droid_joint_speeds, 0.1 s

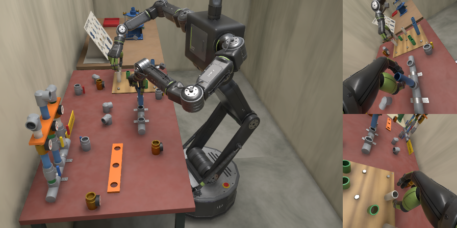R joints 66 90 -87 96 122 -44 -59, 395 -446 892, 0 0 -100, 70 71 0, 42, tips 15 18 124, 24 76 125, 6 75 125, -10 40 66, -22 39 60. L joints 67 27 -76 104 84 -60 -19, 394 -44 934, -3 -5 -100, 0 100 -5, 18, tips 15 -32 124, 23 -65 125, 6 -65 125, -10 -43 55, -22 -42 50. Torso joints 441. Base. Camera 820 1205 1702, -36 -74 -57, -91 42 2

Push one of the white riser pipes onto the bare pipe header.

[-0.04, -0.05, -0.03, -0.05, 0.03, 0.06, -0.06, 0.56, 0.000, 0.000, 0.000, 0.000, 0.000, 0.000, 0.000, 0.000, 0.000, 0.000, 0.000, 0.000, 0.000, 0.000, 0.000, 0.00, 0.00, 0.00, 0.00, 0.00, 0.00, 0.00, 0.97, 0.000, 0.000, 0.000, 0.000, 0.000, 0.000, 0.000, 0.000, 0.000, 0.000, 0.000, 0.000, 0.000, 0.000, 0.000, 0.000, 0.000, 0.000, 0.00]
